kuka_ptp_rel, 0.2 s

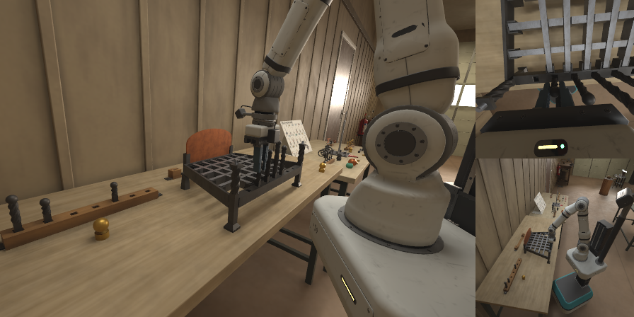R joints 46 10 140 0 31 -11, 285 -231 145, -1 1 -100, -57 -82 0, 18. Torso joints 511. Base. Camera 339 382 329, 2 -97 -26, -100 -4 7

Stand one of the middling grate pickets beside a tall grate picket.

PTP_REL {A1 0.01, A2 -0.39, A3 -0.03, A4 0.00, A5 0.39, A6 -0.01}
GRIP(0.0)
